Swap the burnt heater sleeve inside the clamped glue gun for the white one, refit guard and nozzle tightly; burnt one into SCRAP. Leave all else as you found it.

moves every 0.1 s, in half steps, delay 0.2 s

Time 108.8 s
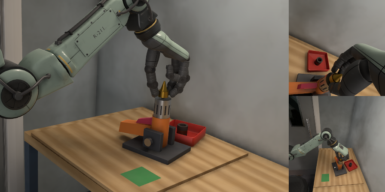C517 R514565488500600499586500552027t519533649i531578650m508579649r487550576e436552419

R502498501502420501500r500500501
R500500500500420503500
R500500500500418503500
R501498498500418503500
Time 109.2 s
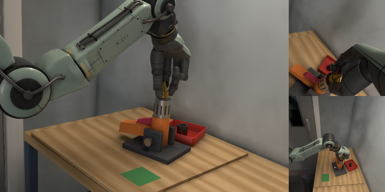C517 R514565488501600499533500594027t520533649i531578650m508579649r487548579e447546415

R503498500500420503500
R500498500500426503500t500504500i499497500m500497500
R500498500502434501500t500505500i499495500m500496500
R500498500502438501500m500496500
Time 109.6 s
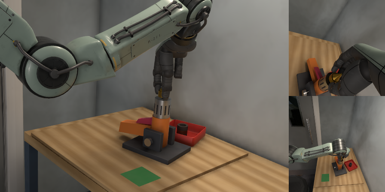C517 R514565488501600499479501598027t520533649i531578650m508579649r487548579e456537418

R500498500500454500500t499499500i500495500m500496500
R499498502500478500500t499503499i500499500m499500500
R500500500499508502500t500508498i500497499m500498499r500500499
R500500500500540500500t501514497i499495498m500497498r500500496
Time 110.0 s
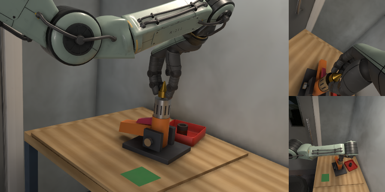C517 R514565488500600500439500579022t520535649i531575650m508575650r487548579e465523423

R498498499500556500500t501511498i499496499m500497499
R498498499500562500500i499496499r500500496
R499500502500570500500t503511497i499495498m500496498r500500497
R499500502500578500500t503512497i499494498m500495498r500500497
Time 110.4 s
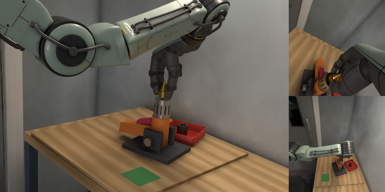C517 R514565487500600500458500591020t519536649i531575650m508575649r487548576e461531420

R499500502498582499500t503513496i499494498r500500497
R499500502500582497500r500501497
R498500503501582498500r500501497
R498500503500582500500r500501497
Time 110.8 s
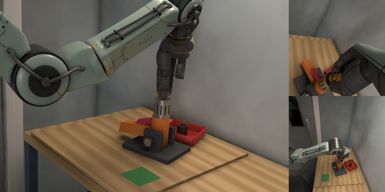C517 R514565487499600500514501599019t519536649i531575650m508574649r487549573e450544416

R500500503498580499500
R499500504498580499500r500501498
R499498504498580499500
R499498504498578499500
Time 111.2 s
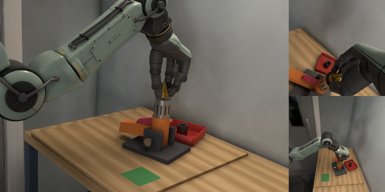C517 R514565487499600501575500566019t519536648i531574650m508574649r487550569e437552418

R500500503497580498500t504513497r499501499
R500498503497582498500
R502498504498582499500
R502498504497582500500
